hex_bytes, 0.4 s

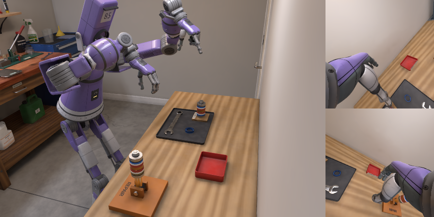R -83 448 1089, 0 100 -1, 86 0 -51, 54, tips 15 16 125, 21 83 126, 4 86 125, -12 88 122. L 113 318 1219, 0 100 0, -79 0 62, 72, tips 15 12 123, 15 -105 124, 6 -43 75, -10 -40 66. Base. Camera 775, -2 45 89, 100 4 0

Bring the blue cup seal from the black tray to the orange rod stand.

ACF98AB957EF80372250B7F37917FB800823801800800800800800800800800800800800800408800800800800800800800800800800800800800800800
